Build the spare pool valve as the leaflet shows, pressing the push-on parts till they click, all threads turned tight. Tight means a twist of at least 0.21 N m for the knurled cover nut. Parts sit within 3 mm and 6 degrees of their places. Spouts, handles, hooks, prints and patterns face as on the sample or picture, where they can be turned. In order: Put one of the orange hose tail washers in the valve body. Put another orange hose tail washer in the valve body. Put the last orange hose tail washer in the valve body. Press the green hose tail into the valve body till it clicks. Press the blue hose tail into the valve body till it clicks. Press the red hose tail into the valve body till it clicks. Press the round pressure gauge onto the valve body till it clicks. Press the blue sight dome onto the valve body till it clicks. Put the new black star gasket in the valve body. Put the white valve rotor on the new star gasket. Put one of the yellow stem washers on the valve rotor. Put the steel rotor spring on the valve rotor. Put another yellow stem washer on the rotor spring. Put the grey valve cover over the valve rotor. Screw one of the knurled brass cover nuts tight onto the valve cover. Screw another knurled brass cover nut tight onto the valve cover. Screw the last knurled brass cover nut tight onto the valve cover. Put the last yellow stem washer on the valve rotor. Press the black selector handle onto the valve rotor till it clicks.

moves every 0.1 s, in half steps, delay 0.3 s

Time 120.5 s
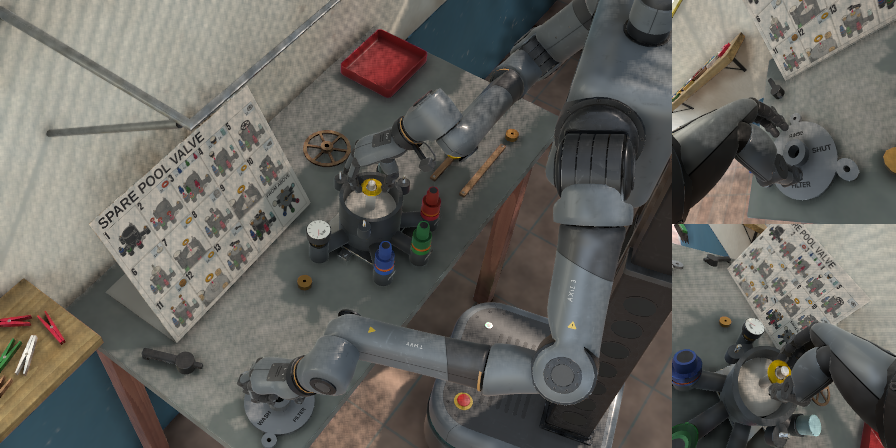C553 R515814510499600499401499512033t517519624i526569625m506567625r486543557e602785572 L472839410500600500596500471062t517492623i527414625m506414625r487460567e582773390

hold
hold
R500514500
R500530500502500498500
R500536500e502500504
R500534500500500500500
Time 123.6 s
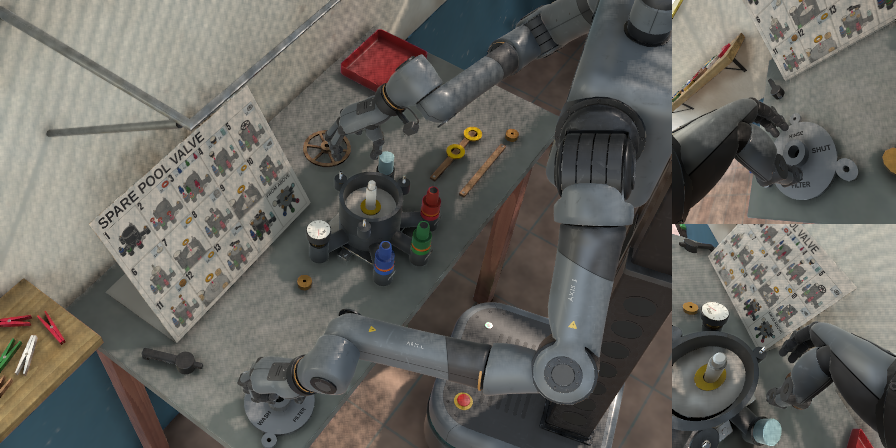C553 R504815535500600499400500506055t517511624i527582625m506582624r487540567e603779585 L472839410500600500596500471062t517492623i527414625m506414625r487460567e582773390

R416536556500494502500
R414538556500494502500
R414540552500494502500
R416546550502492502500
R421550545502492500500
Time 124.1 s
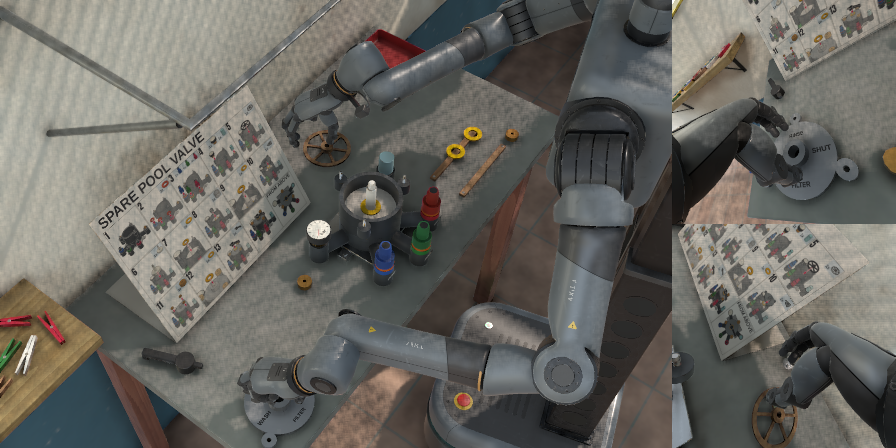C553 R482825552500600499400500500055t517511624i527582625m506582624r487540567e591773584 L472839410500600500596500471062t517492623i527414625m506414625r487460567e582773390

R438550534
R458546521500498502500
R481528509
R496508502502500502500
hold
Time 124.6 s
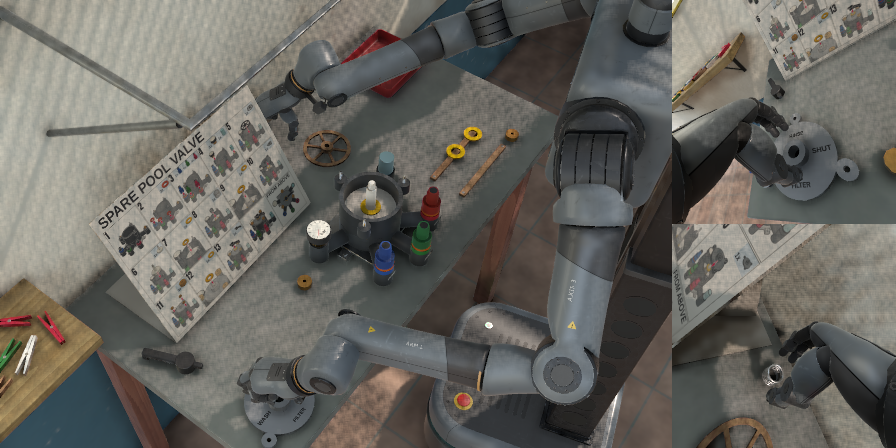C553 R463837563501600499400501495054t517511624i527582625m506582624r487540567e573765572 L472839410500600500596500471062t517492623i527414625m506414625r487460567e582773390

hold
R500502500
hold
R498504498t500504500i500495500m500495500
R498508498
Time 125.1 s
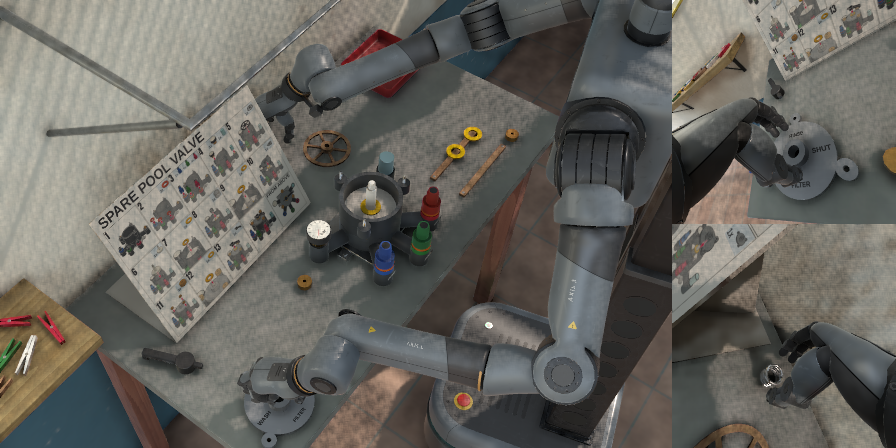C553 R463838563500600500400500495055t517511624i527582625m506582624r487540567e573765570 L472839410500600500596500471062t517492623i527414625m506414625r487460567e582773390

R498516500t500504500i500495500m500495500
R498522500t500504500i500495500m500495500
R498522500t500504500i500495500m500495500
R498516500t500504500i500495500m500495500
R500510502t500504500i500495500m500495500
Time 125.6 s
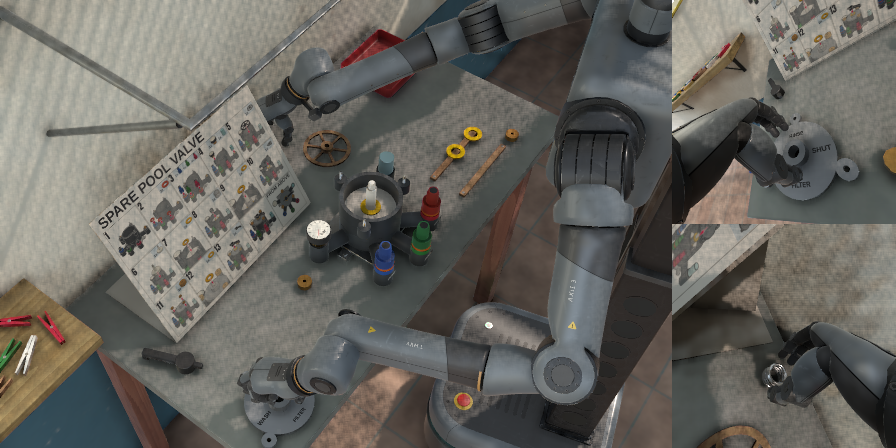C553 R462842563500600500400500495044t517516624i526576625m506576625r487540567e571764567 L472839410500600500596500471062t517492623i527414625m506414625r487460567e582773390

Rt500505500i499495500m500495500
Rt500505500i499495500m500495500
Rt500505500i499494500m500495500
Rt500500499i500499500m500495500
Rt500503499i500498499m500500499
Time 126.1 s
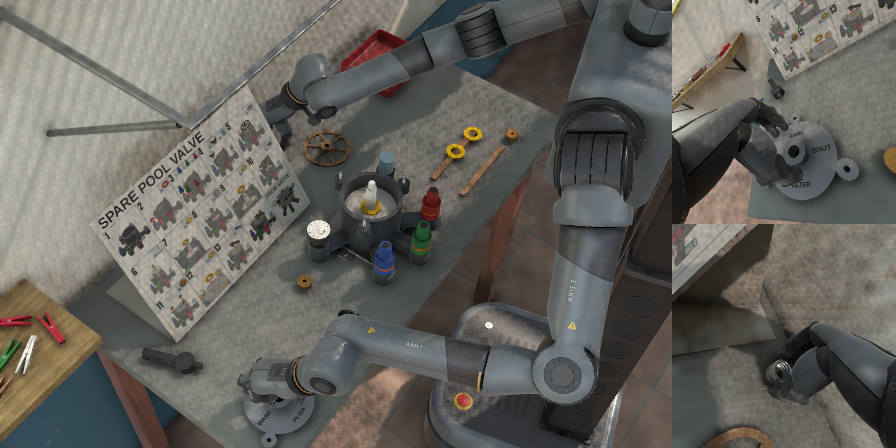C553 R462844563500600500400500495031t517521624i526569625m506568625r487540567e569764564 L472839410500600500596500471062t517492623i527414625m506414625r487460567e582773390

Rt501508499i500496499m500499499r500500499
Rt501512498i500494499m500498499r500500497
Rt501510498
R500498498m500496499r500500497
R500496500r500500497
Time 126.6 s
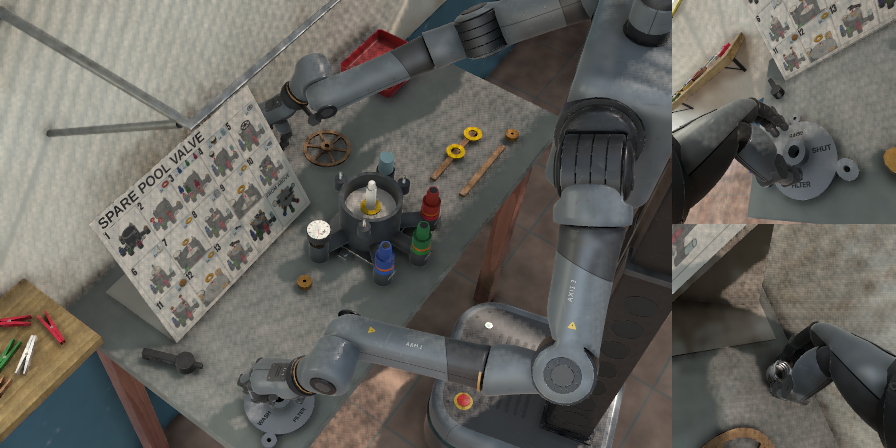C553 R462844563500600500400500495028t517522624i525568625m506566624r487540566e569764564 L472839410500600500596500471062t517492623i527414625m506414625r487460567e582773390

R504488502r500500497
R510478507r500500497
R530470506r500500497
R554462502e569538569
R571456495t501510498r500501498e582540566
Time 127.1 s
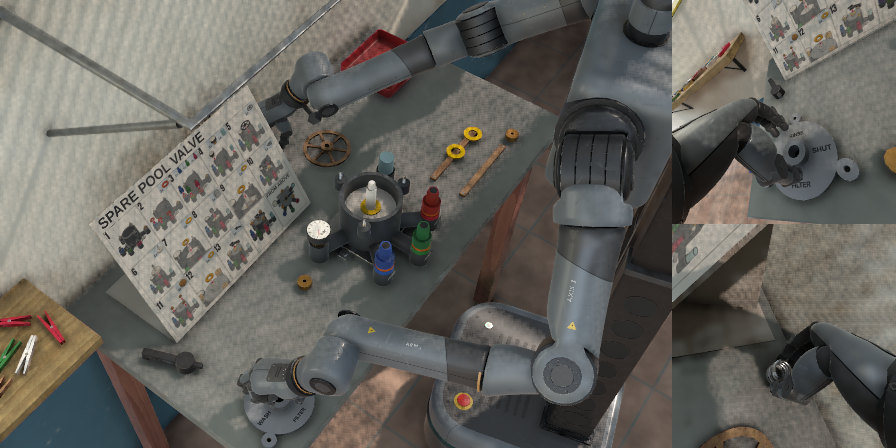C553 R463842563500600500400500495027t517523623i525568625m506566624r487540561e572765568 L472839410500600500596500471062t517492623i527414625m506414625r487460567e582773390

R576448475t501511498i499493498
R573444453t501512498m500495498r500501499
R568444439r500501499
R565446432r500501499
R563448428t502512498r500501499
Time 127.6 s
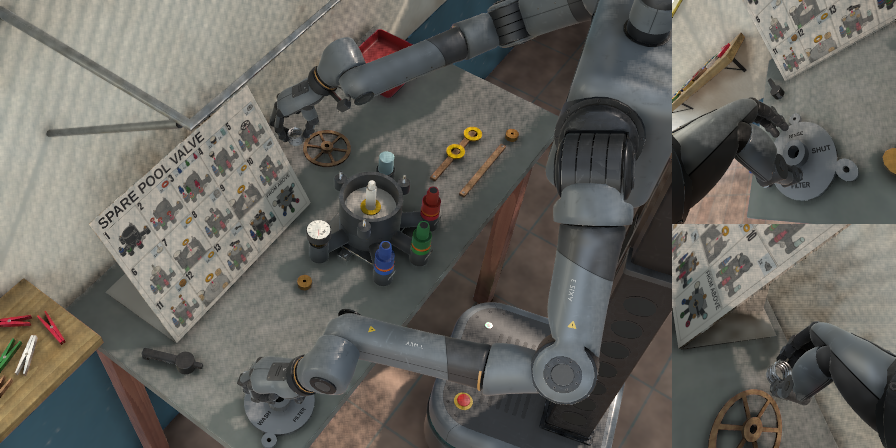C553 R480829559499600500400499495027t516523623i525568625m506566624r487541558e592774583 L472838410500600500596500471062t517492623i527414625m506414625r487460567e582773390

R559448424
R557450424
R556452420
R556454418e501510484
R554456415
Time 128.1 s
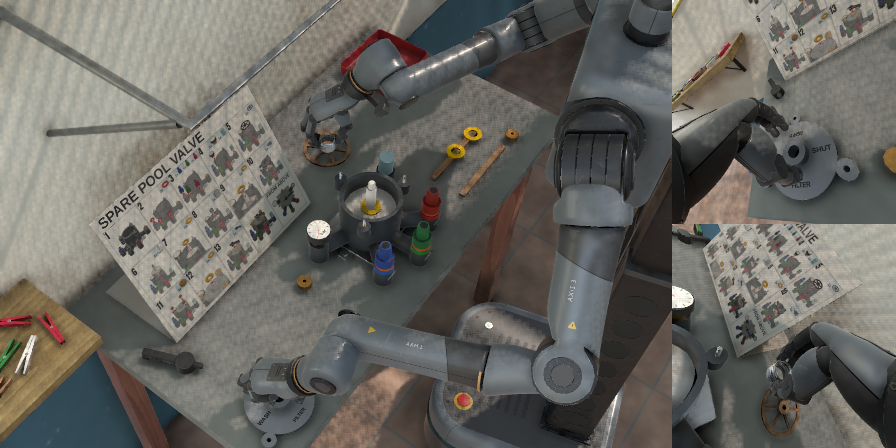C553 R497815540499600500400499495027t517523624i525568625m506565624r486543556e601779584 L472839410500600500596500471062t517492623i527414625m506414625r487460567e582773390

R552460413
R550470415
R541488431
R529504452
R516506475
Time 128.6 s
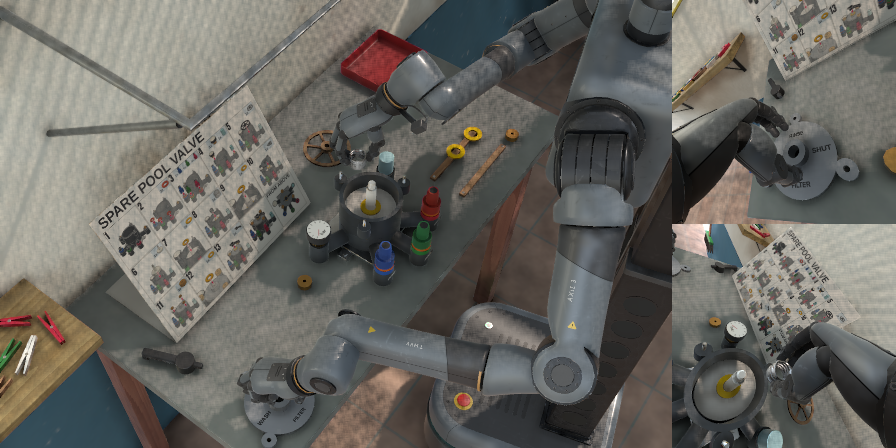C553 R512804517499600500400499495027t517523624i525568625m506565624r486543556e600782577 L472839410500600500596500471062t517492623i527414625m506414625r487460567e582773390

hold
hold
hold
R500502502498500502500
R502504502496500502500
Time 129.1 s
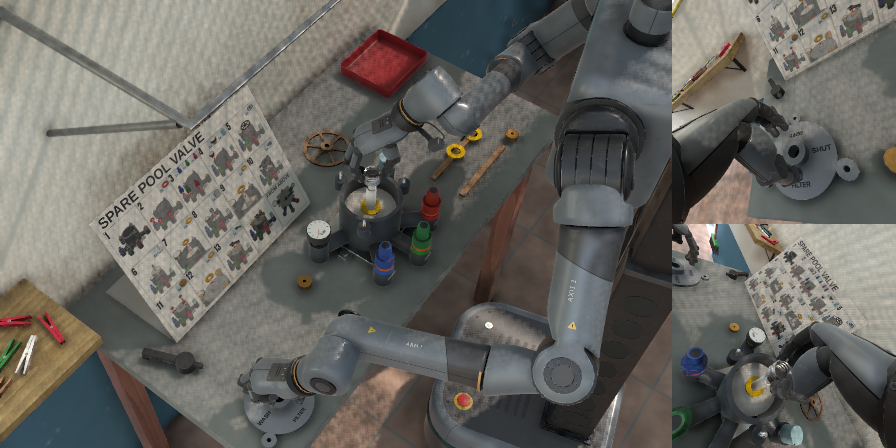C553 R516804510500600500400500495027t517523624i525568625m506565624r486543556e600784574 L472839410500600500596500471062t517492623i527414625m506414625r487460567e582773390

R504508502
R502510502
R500512500
R500516498
R500526500
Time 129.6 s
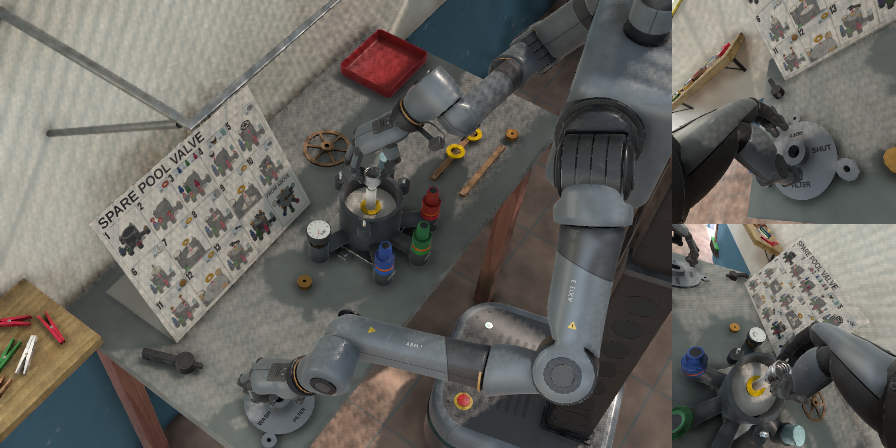C553 R516806510499600498400499495027t517523624i525568625m506565624r486543556e602784574 L472839410500600500596500471062t517492623i527414625m506414625r487460567e582773390

R500534500
R502536500
R502536500
R500538502e510500507
R500538500
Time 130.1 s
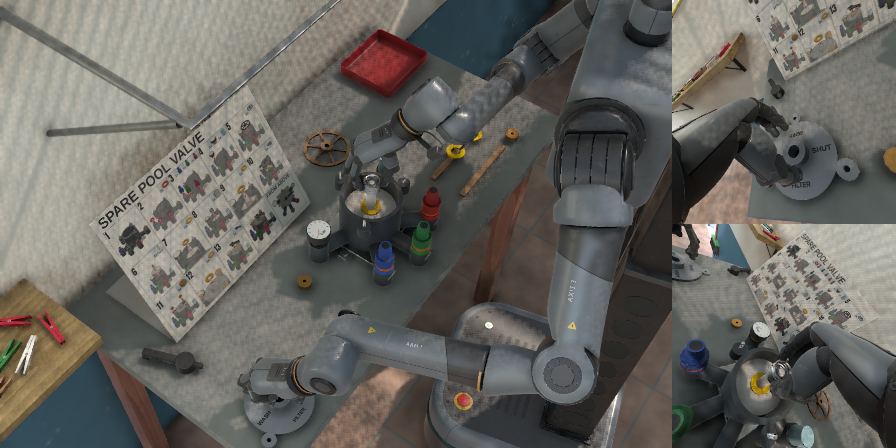C553 R516813510499600498400499495027t517523624i525568625m506565624r486543556e604785574 L472839410500600500596500471062t517492623i527414625m506414625r487460567e582773390

R500538500
R500534500
R500524500
R502514500
hold
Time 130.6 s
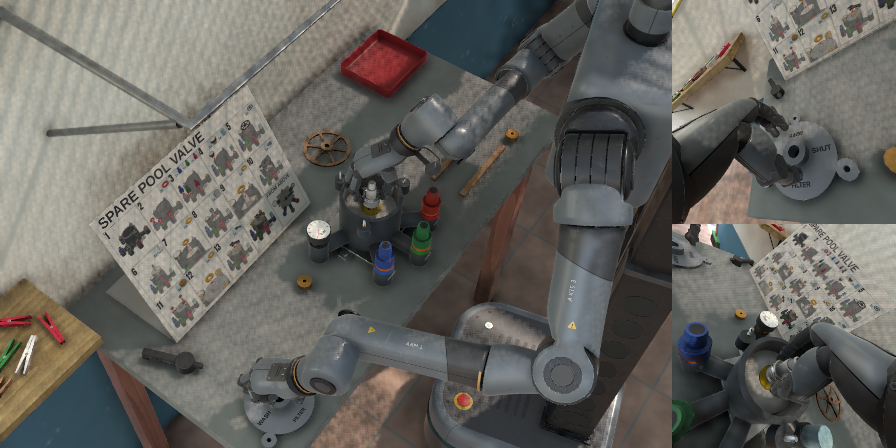C553 R516824510499600498400499495027t517523624i525568625m506565624r486543556e606786574 L472839410500600500596500471062t517492623i527414625m506414625r487460567e582773390

hold
R500504502t501506499i500496499m500498499
Rt500501500i500499500m500499500
Rt500499500i500501500m500501500
Rt500499500i500502500m500502500
Rt500498500i500502500m500503500
R500498500t500498500i500503500m500503500
R500488500t500493500i501508500m500509500r500499503
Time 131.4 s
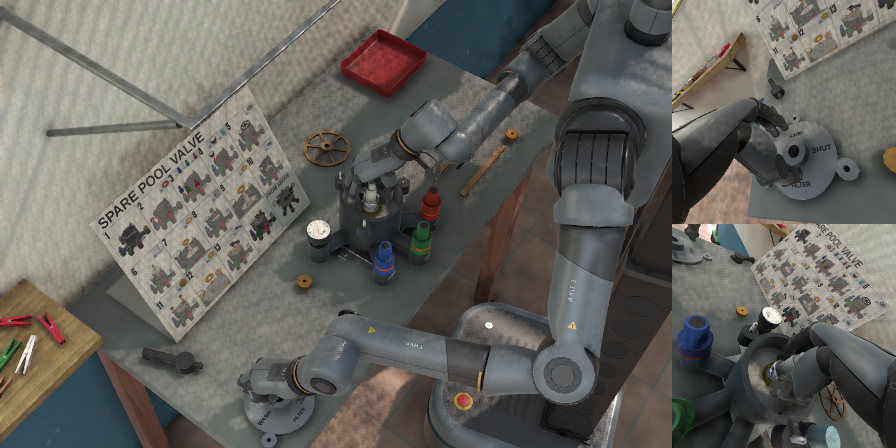C553 R516825510499600498400499495030t517521624i526569625m506566624r486543556e607786574 L472839410500600500596500471062t517492623i527414625m506414625r487460567e582773390

R500470500t500489500i501512500m500514501r500499505
R500442500t500488500i501513500m500515501r500499505
R504424504t500493500m500510500r500499506
R520436523500508500500r500499505e505494516
R541464545500518500500r500499504e534500526
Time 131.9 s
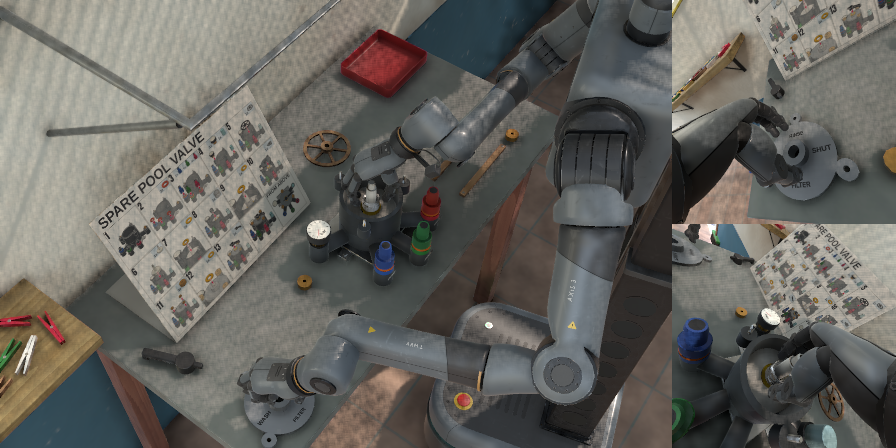C553 R516823511499600498400499495046t517514624i526578625m506576625r487542559e607786574 L472839410500600500596500471062t517492623i527414625m506414625r487460567e582773390

R558496560500522500500
R563520569500524498500
R565532571500526498500
R563538569502526498500
R564540567502526498500e585488524
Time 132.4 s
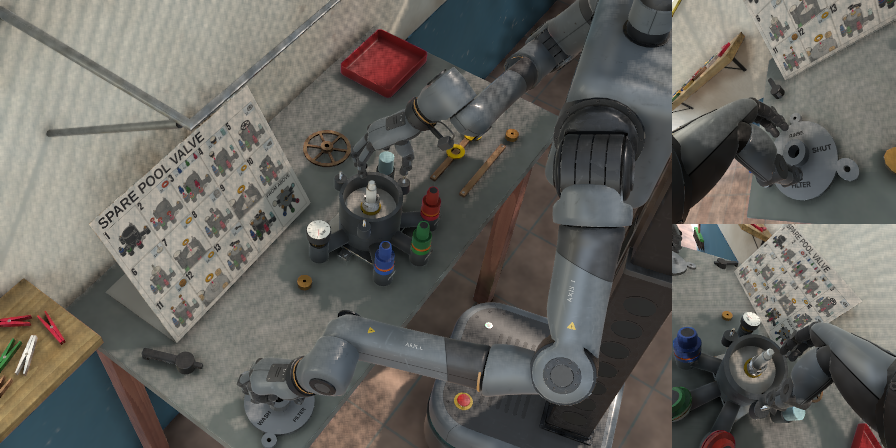C553 R524810519498600498400499506062t517507624i527586625m506586625r487540566e613786579 L472839410500600500596500471062t517492623i527414625m506414625r487460567e582773390

R562542566500526498500e585480524
R562544566500526500500e583476518
R562544566502524500500
R562546566502524498500
R560548566502524498500
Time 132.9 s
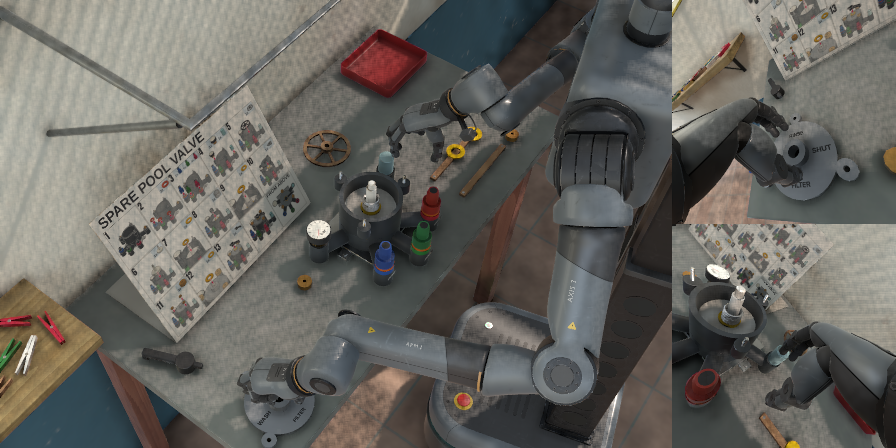C553 R543822540499600498405500533062t517507624i527586625m506586625r487540566e642782587 L472839410500600500596500471062t517492623i527414625m506414625r487460567e582773390

R560550564502524498500
R556548560502524498500e554468506
R545544549500520500500
R532536534500512500500
R517520517502506500500
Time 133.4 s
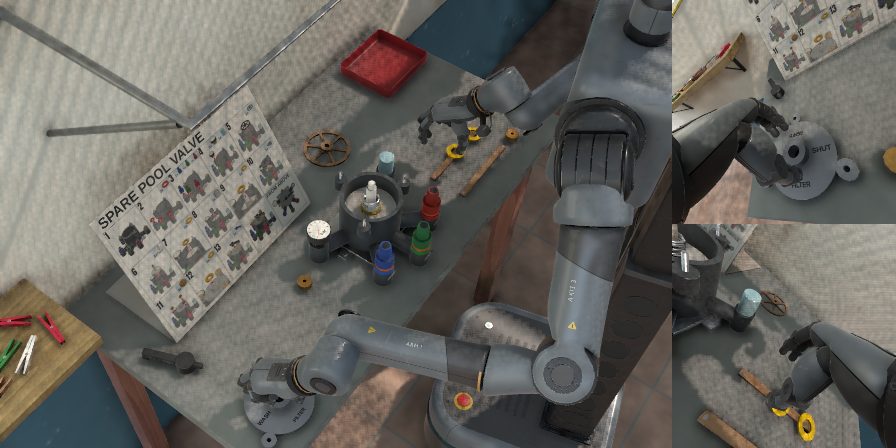C553 R560835558500600500415500553062t517507624i527586625m506586625r487540566e661773589 L472839410500600500596500471062t517492623i527414625m506414625r487460567e582773390

R506506504
hold
hold
R500506496t500502500i500499500m500497500
R501514492t500504500i500497500m500495500
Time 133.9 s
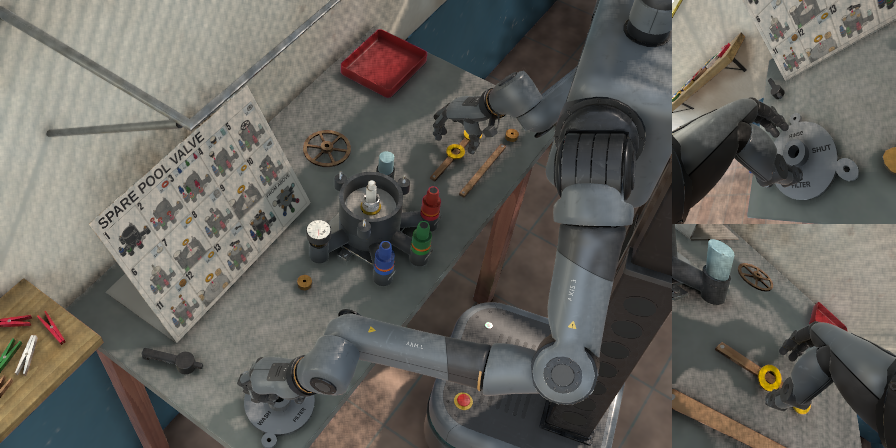C553 R566841564500600500420500560062t517507624i527586625m506586625r487540566e664771588 L472839410500600500596500471062t517492623i527414625m506414625r487460567e582773390

R501520492m500495500
R500522494t500504500i500496500m500495500
R500518498t500504500i500496500m500495500
R500512500i500496500m500495500
R500506500t500504500i500495500m500495500
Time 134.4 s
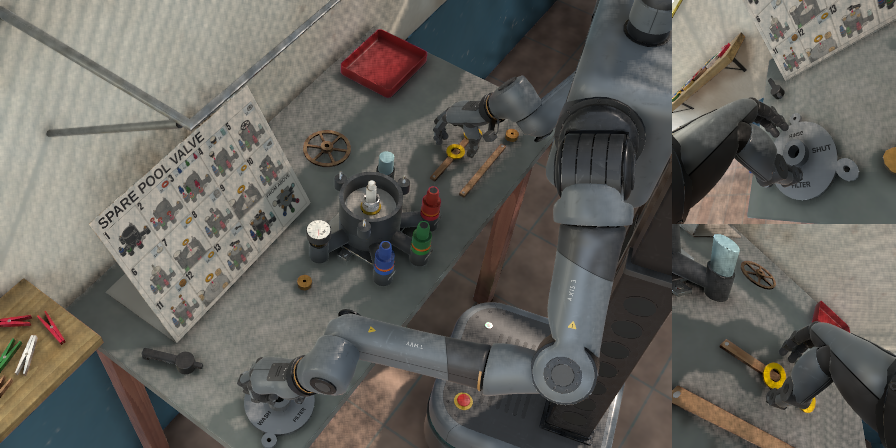C553 R566844562500600500420500560055t517511624i527583625m506581625r487540566e664773587 L472839410500600500596500471062t517492623i527414625m506414625r487460567e582773390

R500502500t500504500i500495500m500495500
Rt500504500i499494500m500495500
Rt500504500i499494500m500495500
Rt500505500i499494500m500495500
Rt500505500i499493500m500495500
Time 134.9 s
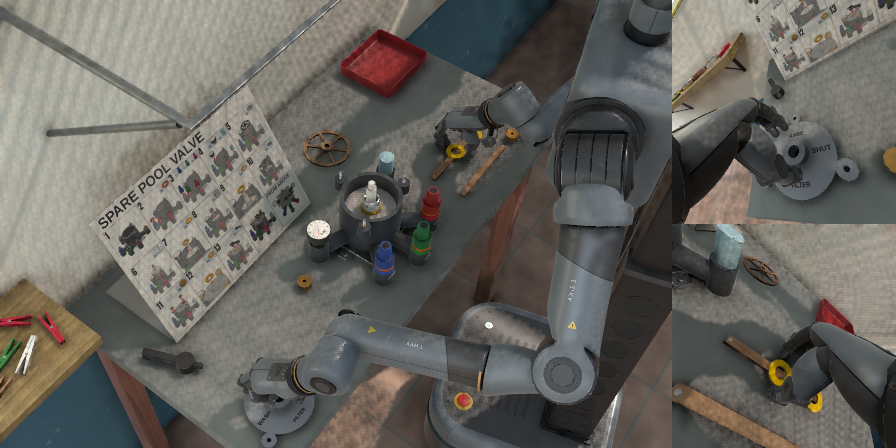C553 R566846562500600500420500560043t517516624i526577625m506574625r487540566e664773586 L472839410500600500596500471062t517492623i527414625m506414625r487460567e582773390

Rt500502499i500498499m500499499
Rt500506499i500497499m500498499r500500499
Rt501511498i500496499m500497499r500500497
Rt501512498i500494499m500495499
Rr500500497
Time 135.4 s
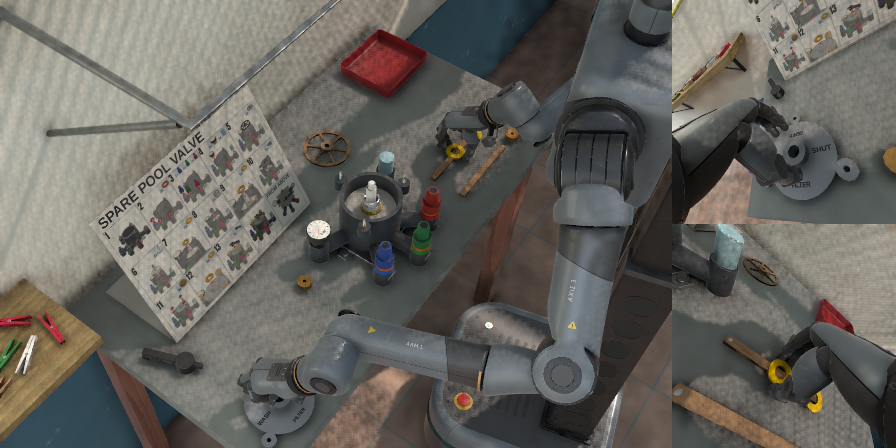C553 R566846562500600500420500560035t517518624i526570625m506569625r487540566e664773586 L472839410500600500596500471062t517492623i527414625m506414625r487460567e582773390

R500496500t501511498i499493498m500494498r500500497
R498486498r500500497
R496474496m500495498r500500497
R483458485500496500500e485502509
R464444463500490500500r500501497e466516506
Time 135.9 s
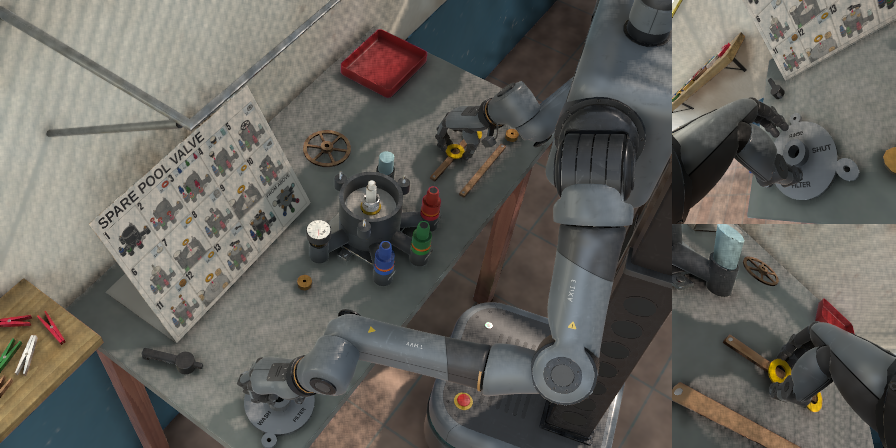C553 R566846562500600500420500560033t517520623i526570625m506568624r487540562e664773586 L472839410500600500596500471062t517492623i527414625m506414625r487460567e582773390

R450438446500488500500
R442440442500486498500
R442442440500486498500r500501499
R442442438498486500500e425536483
R442442438498484502500
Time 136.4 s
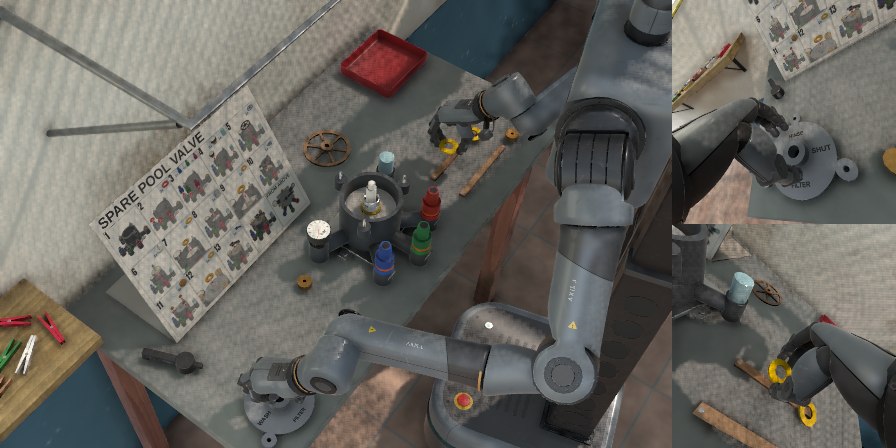C553 R557832553500600500416500554033t517520623i526570624m506568624r487541558e654779585 L472839410500600500596500471062t517492623i527414625m506414625r487460567e582773390

R440444438500484500500
R440448438500484500500
R438450436500484500500
R436454435500486500500e406510467
R436454433498484502500
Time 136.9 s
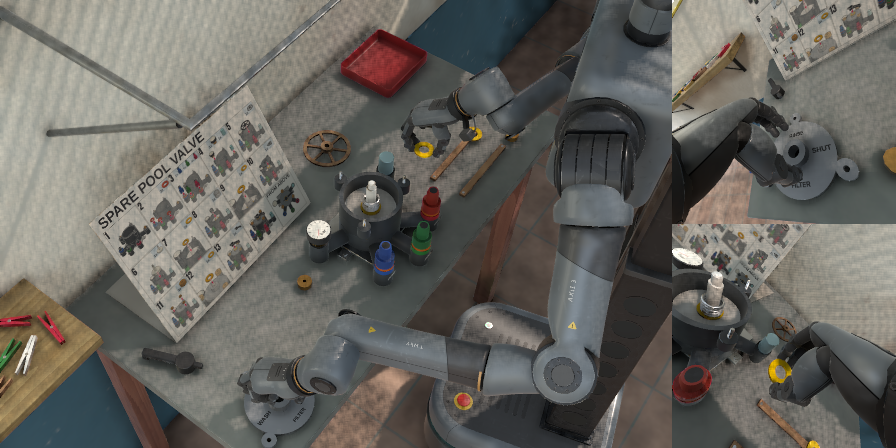C553 R541817536500600500409500542033t517520623i526570624m506568624r487542557e632788579 L472839410500600500596500471062t517492623i527414625m506414625r487460567e582773390

R436462433498484502500
R435472431500484500500
R442492440500486500500
R459518457500490502500
R479528479500494502500
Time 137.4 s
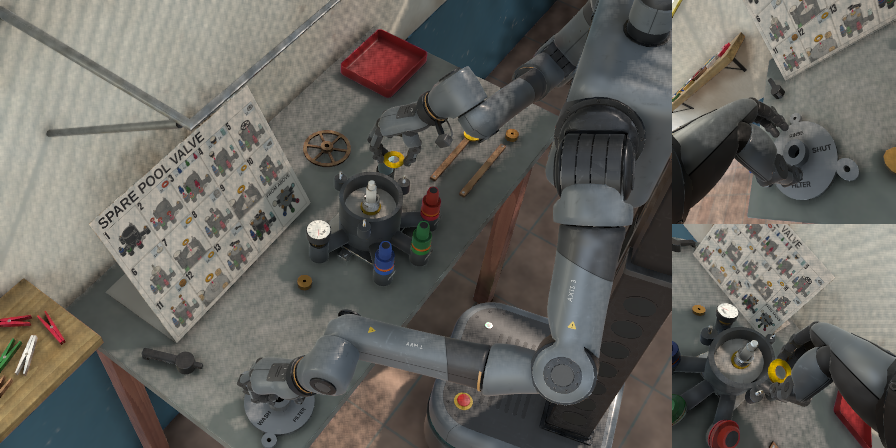C553 R523805518500600500404500528033t517520623i526570624m506568624r487542557e607789568 L472839410500600500596500471062t517492623i527414625m506414625r487460567e582773390

R494514494
hold
hold
R500502502
hold
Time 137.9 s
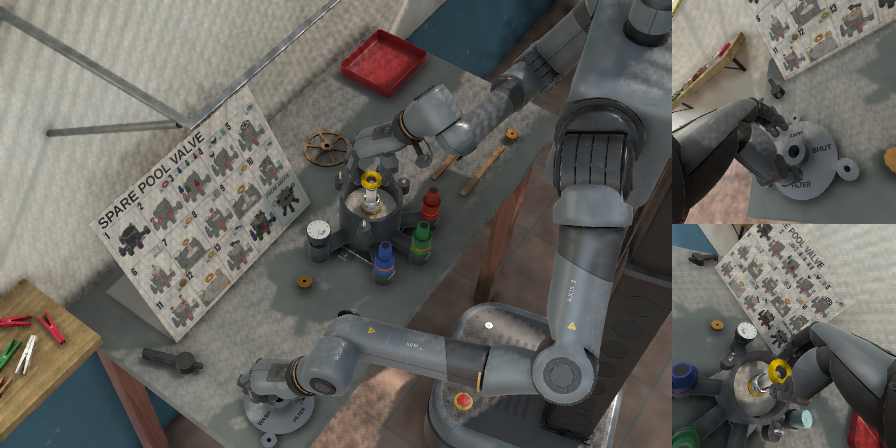C553 R515808510500600500402500521033t517520623i526570624m506568624r487542557e602788564 L472839410500600500596500471062t517492623i527414625m506414625r487460567e582773390

R504502502502500500500
R504504502
R502510500
R502514500
R500516500
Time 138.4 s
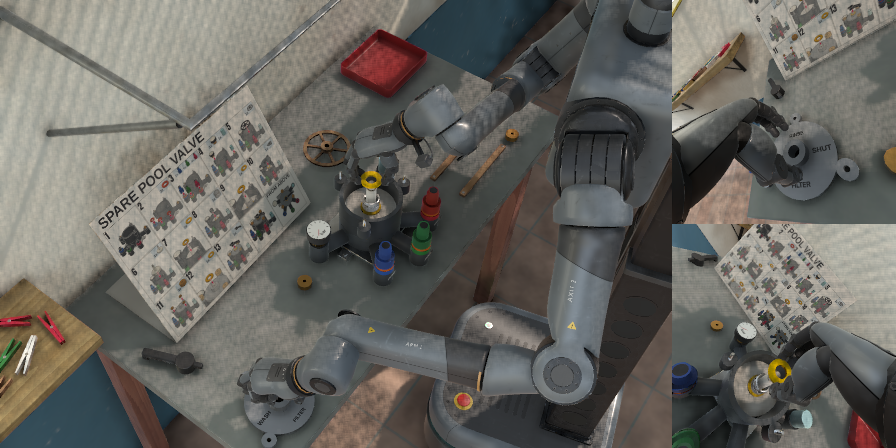C553 R516809510500600501402499521033t517520623i526570624m506568624r487542557e603788565 L472839410500600500596500471062t517492623i527414625m506414625r487460567e582773390

R500514500e499500508
R500512500
R500506502
hold
hold
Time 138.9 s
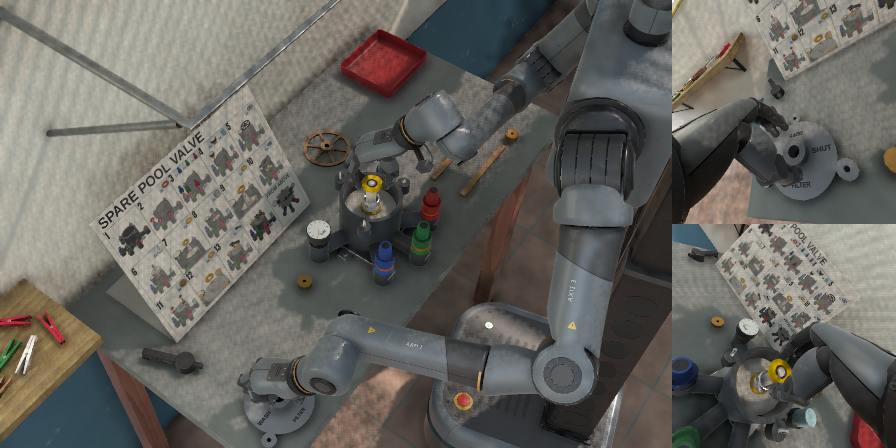C553 R516812510500600501402499521033t517520623i526570624m506568624r487542557e603788566 L472839410500600500596500471062t517492623i527414625m506414625r487460567e582773390

hold
R500502500
R500502500498500498500
R500504500
R500506500500500498500
R500510500
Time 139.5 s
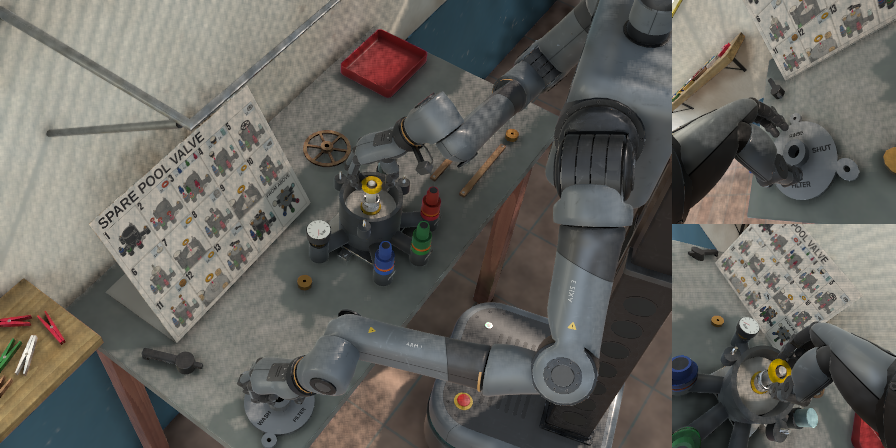C553 R516813510500600501402499521033t517520623i526570624m506568624r487542557e603788566 L472839410500600500596500471062t517492623i527414625m506414625r487460567e582773390

R500514500
R500520500
R500524500
R502526500
R502524500
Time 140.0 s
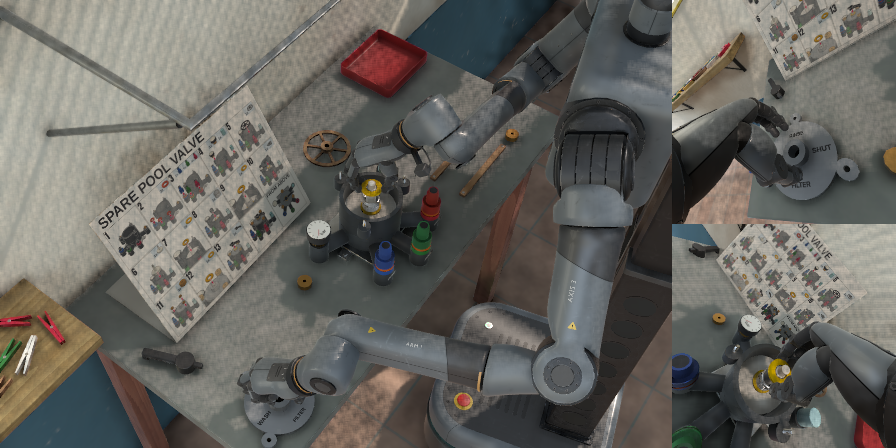C553 R516815510501600501402501521033t517520623i526570624m506568624r487542557e604788566 L472839410500600500596500471062t517492623i527414625m506414625r487460567e582773390

R500518500
R500510500
hold
R500502502
hold
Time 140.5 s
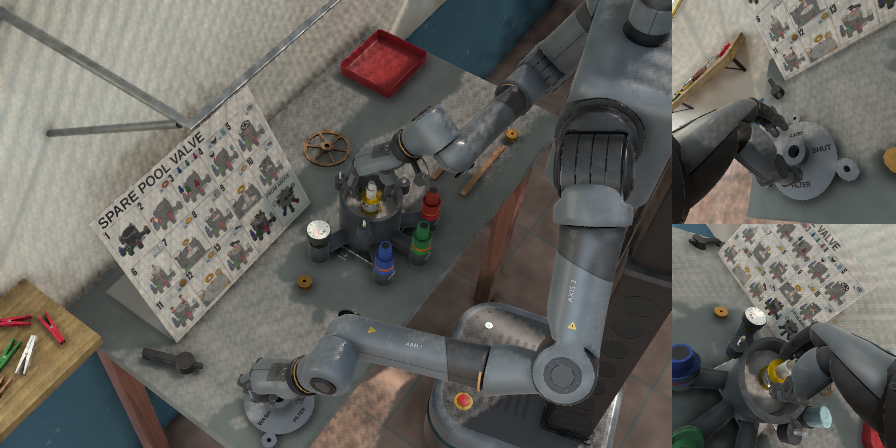C553 R516822510501600501402501521033t517520623i526570624m506568624r487542557e605789566 L472839410500600500596500471062t517492623i527414625m506414625r487460567e582773390

R500500500
Rt500509499i500495500m500497499r500501500 Lt500496500i500502500m500503500
R500500500t500503500i500498500m500499500 L500506500t500494500i500504500m500505500
R500502500t500499500i500501500m500501500r500499500 L500514502t500494500i500504500m500505500
Rt500499500m500501500r500499500 L500522502t500495500i500504500m500505500
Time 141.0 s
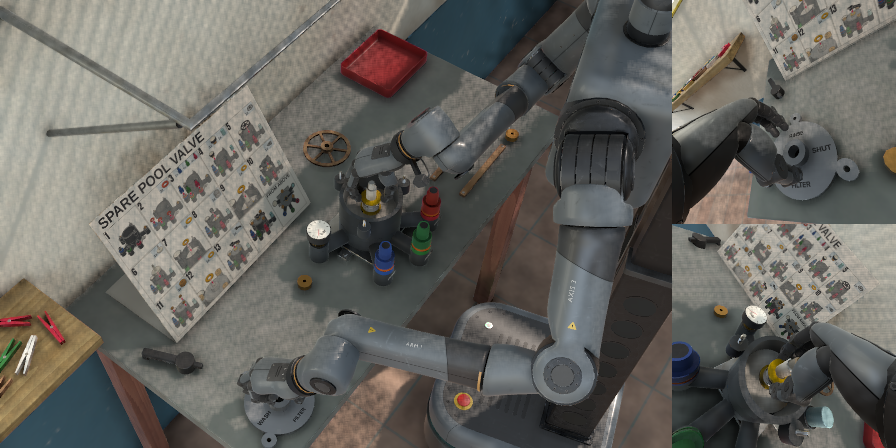C553 R516822510501600501402501521033t517520623i526570624m506568624r487542557e605789566 L472839410500600500596500471061t517492623i527414625m506414625r487460567e582773390

Rt500499500i500502500m500502500 L500526502t500496500i500505500m500505500
Rt500498500i500502500m500502500 L500520500t500497500i500505500m500505500
Rt500495500i501506500m500507500r500500502 L500512500t500497500i500505500m500505500
Ri501506500m500508500r500499505 L500506500t500497500i499505500m500505500
Rt500498500r500498506 Lt500496500i499506500m500505500
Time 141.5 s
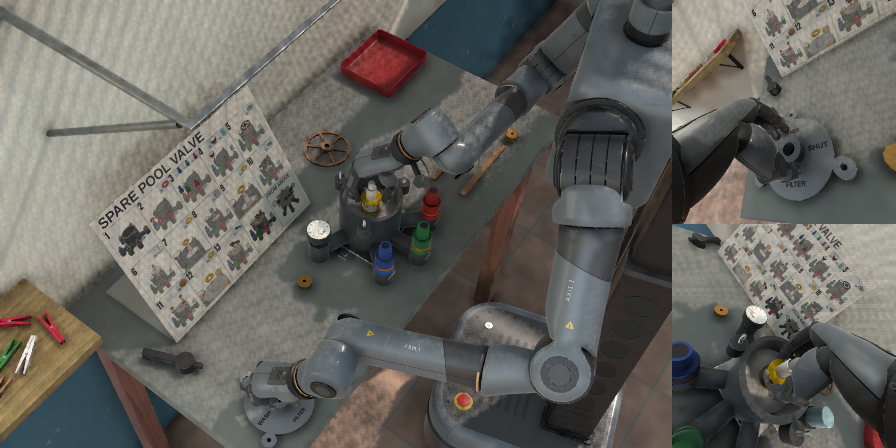C553 R516822510501600501402501521037t516518624i526572625m506570624r487542557e606789566 L472843411500600500596500471048t517485624i527420625m506421625r487460567e581774391

Rm500503500r500499506 Lt500496500i499506500m500505500
Rr500500505 Lt500501500i499506500m500505500
Lt500499500i500502500m500501500
Lt500491499i500504499m500503499r500500499
Lt501482497i500506498m500505498r500500497
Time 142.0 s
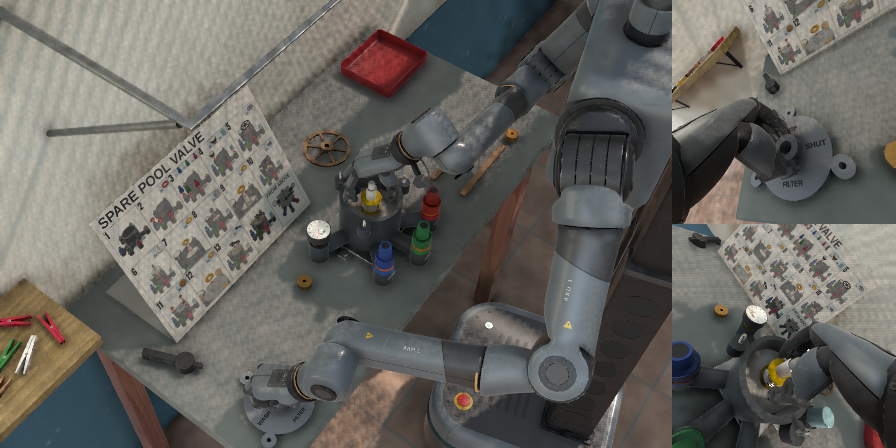C553 R516822510501600501402501521048t516514624i526578625m506578625r487540563e606789566 L472845410500600500596500471036t517481624i526428625m506429625r487460567e581775392

Lt502478495i499509497m500508497
R500498500i500501500m500501500 Li499510497r500500497
R500486500 L500498500t502479495i499512497m500510496r500500497
R500468502 L500492500m500510497r500500497
R506442504500502500500 L502480504t502483496i499511498m500508497r500500497
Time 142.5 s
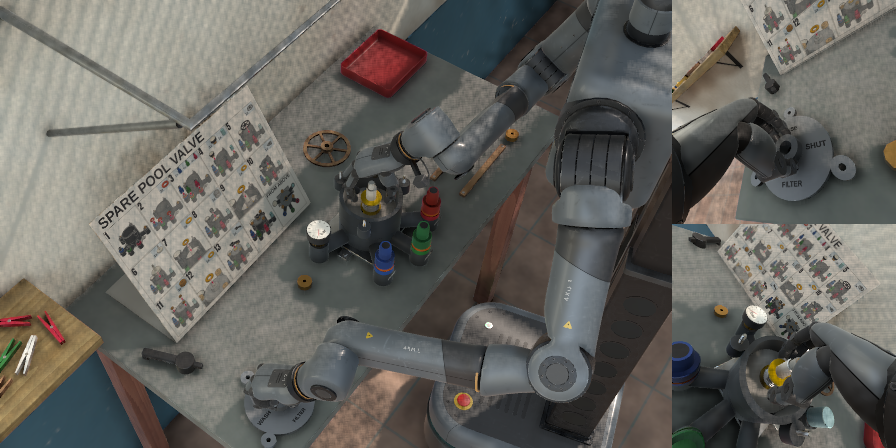C553 R516822510501600501402501521049t516514624i526579625m506579625r487540566e606789566 L472845410500600500596500471033t517479623i526429625m506431625r487460564e581775392

R515426511500506498500e490494503 L505466512t502486497i499509498m500506498r500500497
R542450533500516496500 L517454539
R568488555502524494500 L530448566t502483497i499510498m500507498r500499498
R580512564504528494500 L537448581t502481496i499511498m500508498
R582520564505530492500 L538448583t503479495m500509497r500499499
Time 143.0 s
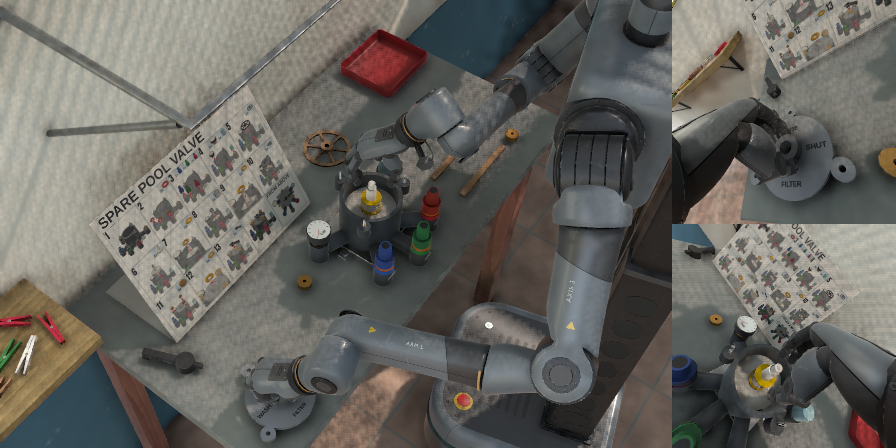C553 R518809512502600500403501524049t516514624i526579625m506580625r487540566e604788566 L473840412500600500596500471033t516480623i526429625m506431624r487460559e582774391

R580524562505530492500 L536452583i499512497r500499499
R578528561505528492500e574500525 L534456583r500499499
R578530561507528492500e576494525 L536456583r500499499
R580530562507528492500e579490519 L538456585
R578530559506528494500e579486517 L538456587
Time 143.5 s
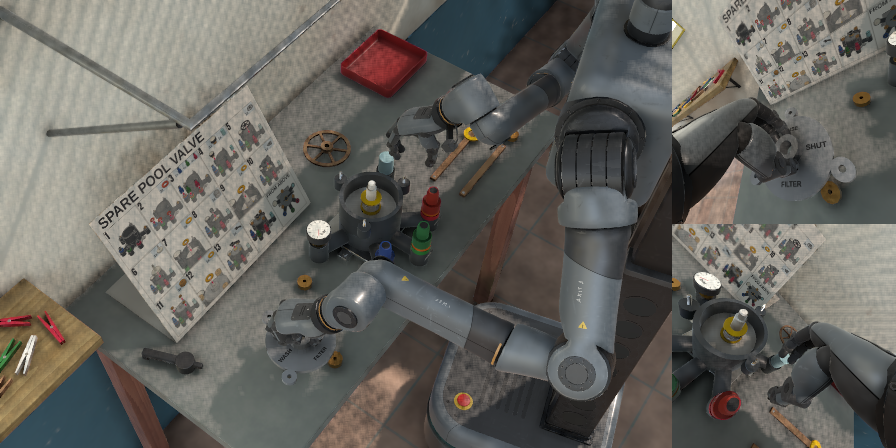C553 R542814531508600502414506551049t516514624i527579625m506580625r487540566e626791572 L484825437500600500596500471033t516479623i526430625m506431624r487458557e590778394

R578532559506528494500e577482517 L536458587
R576534561506530494500e577476515 L536460585
R574534561506528494500e573472513 L536462585
R576534559509528493500e571468511 L536460587
R576534559508528495500e568466509 L538462587
